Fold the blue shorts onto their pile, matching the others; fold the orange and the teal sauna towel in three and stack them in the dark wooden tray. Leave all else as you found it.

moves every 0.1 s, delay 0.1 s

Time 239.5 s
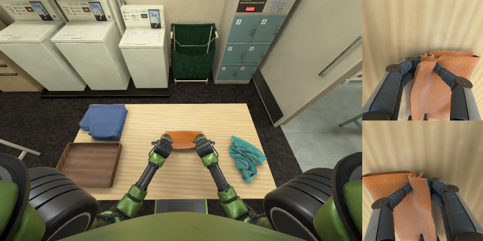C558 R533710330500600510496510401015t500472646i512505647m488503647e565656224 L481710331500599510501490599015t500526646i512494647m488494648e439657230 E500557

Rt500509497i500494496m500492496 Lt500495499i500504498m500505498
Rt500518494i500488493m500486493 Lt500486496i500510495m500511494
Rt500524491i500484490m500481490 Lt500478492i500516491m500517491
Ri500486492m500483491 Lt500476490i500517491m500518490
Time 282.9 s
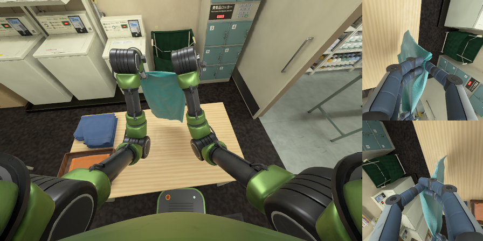C558 R511607387501591542484542411000t500496644i512501645m488509646e530633297 L458607387501590543488458590000t500511646i512495646m488495646e456637300 E500557

B493517526
B497507512
hold
hold
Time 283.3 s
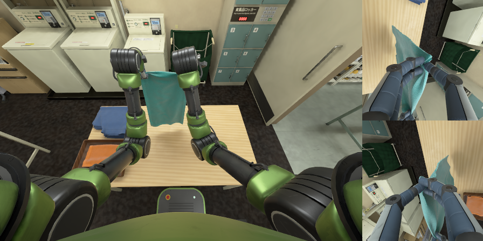C558 R512608388501591542484542411000t500497644i512501645m488509646e532633298 L459607388502591542488458590000t500511646i512495646m488495646e457637301 E500557

hold
L497500497500499500500
hold
hold
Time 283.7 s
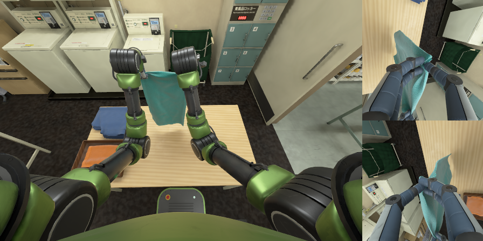C558 R510608387500591542484542410000t500497644i512501645m488509646e529633297 L458607388501591542488458590000t500511646i512495646m488495646e454637300 E500557

hold
L503499499
hold
hold
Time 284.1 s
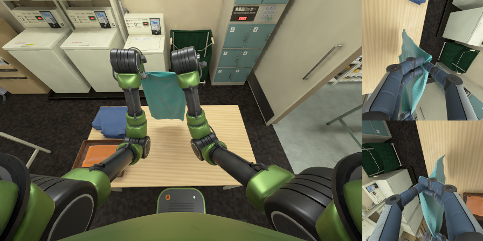C558 R510608387501591542484542410000t500497644i512501645m488509646e529633297 L458607388501591542488458590000t500511646i512495646m488495646e455637300 E500557

hold
R500500497 L500500497
hold
hold
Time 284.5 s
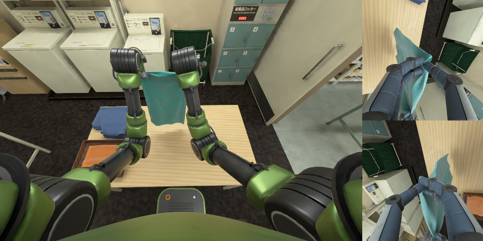C558 R511608387501591542484542411000t500497644i512501645m488509646e529633297 L458607388501591542488458590000t500511646i512495646m488495646e455637300 E500557

hold
hold
hold
hold
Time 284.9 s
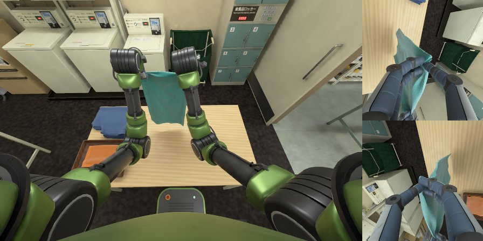C558 R511608387501591542484542410000t500497644i512501645m488509646e529633297 L458607387501591542488458590000t500511646i512495646m488495646e455637300 E500557

hold
hold
hold
hold
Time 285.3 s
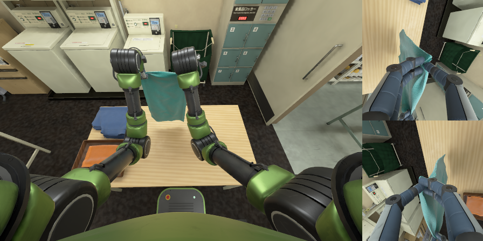C558 R511608387501591542484542410000t500497644i512501645m488509646e529633297 L458607387501591542488458590000t500511646i512495646m488495646e455637300 E500557

hold
R502500502 L502501502
R505501506 L504501506
R508502512 L508502512
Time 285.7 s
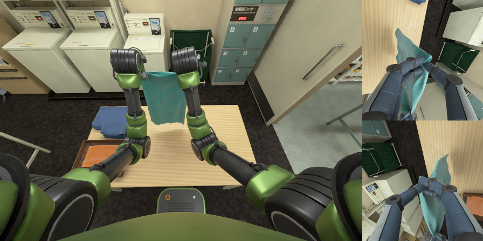C558 R511608388501591542484542410000t500497644i512501645m488509646e530633297 L458607388501591542488458590000t500511646i512495646m488495646e455637300 E500557

R511503517 L511502517
R514503522 L513503522500500500500
R516504526 L515504525
R517504528500500500500 L516505527
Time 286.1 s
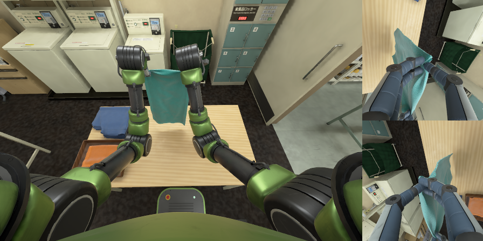C558 R514609393501591542484541410000t500497644i512501645m488509646e532631300 L462608394501591542488458590000t500511646i512495646m488495646e456635302 E500557

R517504528 L517505527
R517504527 L516505527500500500500
R517504527500500500500 L516504527
R517504528 L516504528
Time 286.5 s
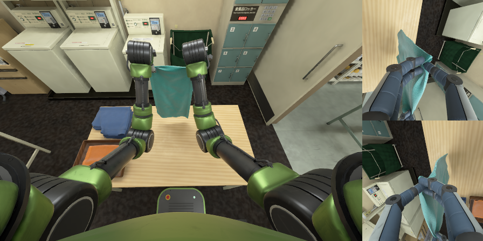C558 R520610404501591541484541410000t500497644i512501645m488509646e535628304 L467610404501591541488459590000t500511646i512495646m488495646e459632306 E500557

R517504528500499499500 L517504528
R516504528 L516504528
R516505527 L516504527
R515504525500499500500 L514504525500500500500
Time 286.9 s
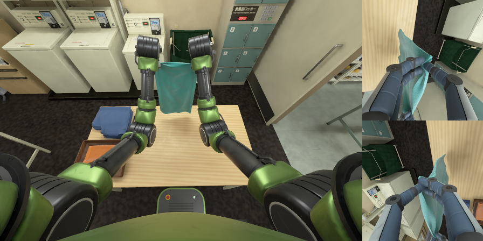C558 R526612414501591541485540410000t500497644i512501645m488509646e539625309 L473612414501591541488459591000t500511646i512495646m488495646e462627310 E500557

R513503522 L513504521
R510502517 L510502516
R507502511 L507502511
R505501505 L504501506
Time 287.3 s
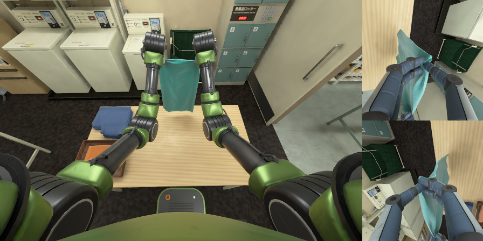C558 R531613423501592540486540409000t500497644i512501645m488509646e542621313 L478613423501591541488460591000t500511646i512495646m488495646e464622313 E500557

hold
hold
hold
hold
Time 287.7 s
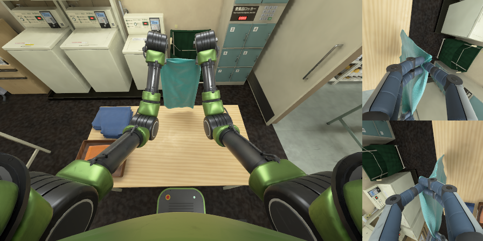C558 R532613425501591541486540410000t500497644i512501645m488509646e542620313 L479613425501591541488459591000t500511646i512495646m488495646e465620314 E500557

hold
R499500498 L498499498
R498499498 L498499497
hold
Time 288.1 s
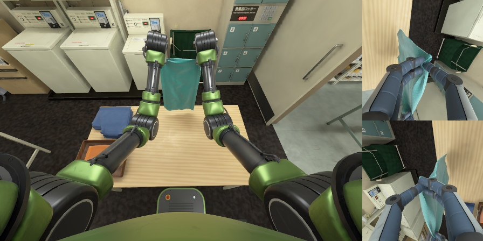C558 R532613425501591541486540410000t500497644i512501645m488509646e542620313 L479613425501591541488459591000t500511646i512495646m488495646e465621314 E500557

L499500497
L499500498
hold
hold
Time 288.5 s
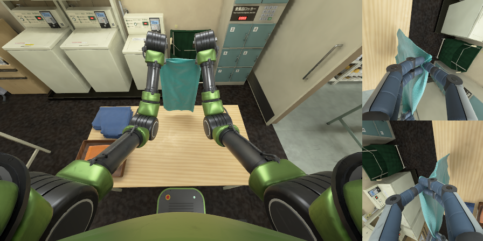C558 R531613425501591541486540410000t500497644i512501645m488509646e542620314 L479613425501591541488459591000t500511646i512495646m488495646e465621314 E500557

hold
L500500498
hold
hold
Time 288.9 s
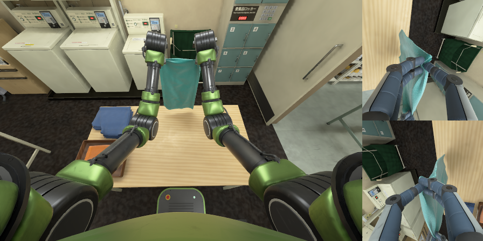C558 R531613425501591541486540410000t500497644i512501645m488509646e542620313 L479613425501591541488459591000t500511646i512495646m488495646e465621314 E500557

hold
hold
hold
hold
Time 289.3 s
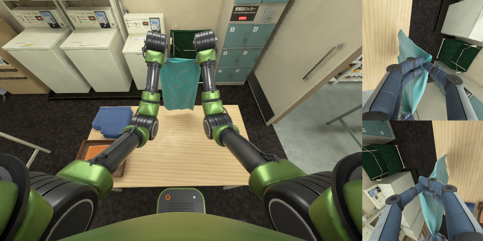C558 R531613425501591541486540410000t500497644i512501645m488509646e542620314 L479613425501591541488459591000t500511646i512495646m488495646e465621314 E500557

hold
hold
hold
hold
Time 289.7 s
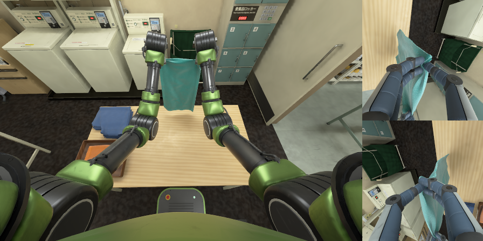C558 R531613425501591541486540410000t500497644i512501645m488509646e542620314 L479613425501591541488459591000t500511646i512495646m488495646e465621314 E500557

hold
hold
hold
hold
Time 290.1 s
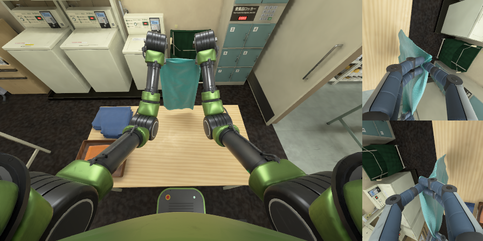C558 R531613425501591541486540410000t500497644i512501645m488509646e542620314 L479613425501591541488459591000t500511646i512495646m488495646e465621314 E500557

hold
hold
hold
hold
